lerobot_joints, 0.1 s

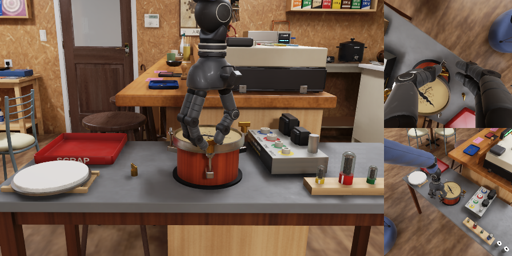R joints 28 131 -72 115 -43 18 -1, 211 -860 153, 1 0 -100, 0 100 0, 29, tips 0 -25 176, 15 26 178, -15 27 178. Torso joints 660. Base. Camera -359 -455 369, 82 -51 -27, -53 -85 1
{"j1.pos": 27.8, "j2.pos": 130.7, "j3.pos": -72.0, "j4.pos": 114.7, "j5.pos": -42.9, "j6.pos": 18.2, "j7.pos": -1.1, "grip.pos": 19, "thumb_x.pos": 0.0, "thumb_y.pos": -25.4, "thumb_z.pos": 176.3, "index_x.pos": 15.2, "index_y.pos": 26.4, "index_z.pos": 177.8, "middle_x.pos": -15.2, "middle_y.pos": 26.7, "middle_z.pos": 177.9, "t1.pos": 660.5, "forward.pos": 0.0, "left.pos": 0.0, "turn_left.pos": 0.0}

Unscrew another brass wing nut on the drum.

{"j1.pos": 26.7, "j2.pos": 129.3, "j3.pos": -69.3, "j4.pos": 113.8, "j5.pos": -44.2, "j6.pos": 18.2, "j7.pos": 0.1, "grip.pos": 21, "thumb_x.pos": 0.0, "thumb_y.pos": -27.8, "thumb_z.pos": 176.8, "index_x.pos": 15.2, "index_y.pos": 26.4, "index_z.pos": 177.7, "middle_x.pos": -15.2, "middle_y.pos": 26.4, "middle_z.pos": 177.8, "t1.pos": 660.5, "forward.pos": 0.0, "left.pos": 0.0, "turn_left.pos": 0.0}
